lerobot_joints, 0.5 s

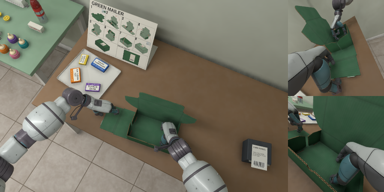R joints 53 41 -72 96 39 -45 48, 658 -77 23, -7 20 -98, 96 30 -1, 37, tips 21 18 154, 21 97 155, 9 54 93. L joints 35 41 -34 82 86 -59 -61, 661 245 21, 6 -14 -99, -38 91 -15, 37, tips 23 -19 142, 22 -98 144, 9 -54 93. Torso joints 561. Base. Camera 340 -93 1260, 37 14 -92, 37 -93 0
{"right_j1.pos": 53.3, "right_j2.pos": 41.3, "right_j3.pos": -72.3, "right_j4.pos": 96.5, "right_j5.pos": 38.6, "right_j6.pos": -45.1, "right_j7.pos": 48.1, "right_grip.pos": 31, "right_thumb_x.pos": 21.5, "right_thumb_y.pos": 18.2, "right_thumb_z.pos": 153.8, "right_index_x.pos": 21.5, "right_index_y.pos": 96.9, "right_index_z.pos": 154.8, "right_middle_x.pos": 8.8, "right_middle_y.pos": 54.3, "right_middle_z.pos": 92.5, "left_j1.pos": 34.9, "left_j2.pos": 40.8, "left_j3.pos": -34.1, "left_j4.pos": 81.8, "left_j5.pos": 86.3, "left_j6.pos": -59.1, "left_j7.pos": -60.7, "left_grip.pos": 31, "left_thumb_x.pos": 22.8, "left_thumb_y.pos": -18.6, "left_thumb_z.pos": 141.5, "left_index_x.pos": 22.5, "left_index_y.pos": -97.5, "left_index_z.pos": 144.1, "left_middle_x.pos": 8.7, "left_middle_y.pos": -54.1, "left_middle_z.pos": 93.2, "t1.pos": 561.4, "forward.pos": 0.0, "left.pos": 0.0, "turn_left.pos": 0.0}

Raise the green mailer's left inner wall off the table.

{"right_j1.pos": 52.7, "right_j2.pos": 41.0, "right_j3.pos": -72.4, "right_j4.pos": 95.6, "right_j5.pos": 37.9, "right_j6.pos": -44.1, "right_j7.pos": 48.1, "right_grip.pos": 30, "right_thumb_x.pos": 20.5, "right_thumb_y.pos": 20.8, "right_thumb_z.pos": 152.8, "right_index_x.pos": 21.5, "right_index_y.pos": 99.3, "right_index_z.pos": 155.4, "right_middle_x.pos": 8.9, "right_middle_y.pos": 54.3, "right_middle_z.pos": 92.6, "left_j1.pos": 34.8, "left_j2.pos": 41.0, "left_j3.pos": -34.3, "left_j4.pos": 82.0, "left_j5.pos": 85.9, "left_j6.pos": -59.0, "left_j7.pos": -60.5, "left_grip.pos": 31, "left_thumb_x.pos": 22.9, "left_thumb_y.pos": -18.3, "left_thumb_z.pos": 141.5, "left_index_x.pos": 21.7, "left_index_y.pos": -97.7, "left_index_z.pos": 144.0, "left_middle_x.pos": 8.7, "left_middle_y.pos": -54.8, "left_middle_z.pos": 92.5, "t1.pos": 560.2, "forward.pos": 0.0, "left.pos": 0.0, "turn_left.pos": 0.0}
